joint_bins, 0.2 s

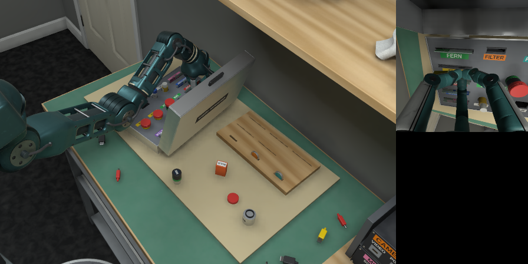R joints 0 56 61 -22 -76 -145, 723 -41 949, 14 2 -99, -80 59 -11, 0, tips 0 -7 152, 6 4 152, -8 5 153. Torso joints 607. Base. Camera -150 -642 1900, 55 37 -75, 58 -82 1

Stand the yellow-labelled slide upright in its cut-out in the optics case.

129 128 127 129 129 128 0 128 128 128 128 128 128 128 128 128 128 128 128 128
